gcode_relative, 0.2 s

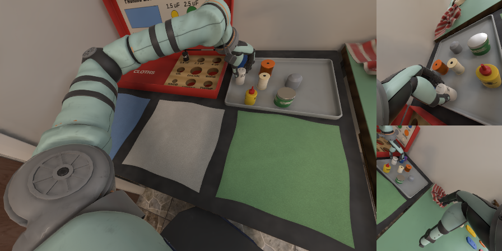R 477 -204 272, 0 0 -100, 96 29 0, 81, tips 13 -10 103, 18 89 104, 3 90 105. L 616 203 52, 0 0 -100, -90 43 0, 22, tips 13 -22 104, 18 -56 105, 3 -57 105. Base. Head 38 42. Camera 226 51 386, 33 46 -83, 58 -79 -20

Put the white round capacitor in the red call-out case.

T2 G91 G1 X0.0 Y0.0 Z0.0 A0.0 B0.0 C0.0 S7.4
T2 M100 (thumb) 0.0 1.6 0.4
T2 M100 (index) 0.1 -0.9 0.3
T2 M100 (middle) 0.8 -1.3 1.2
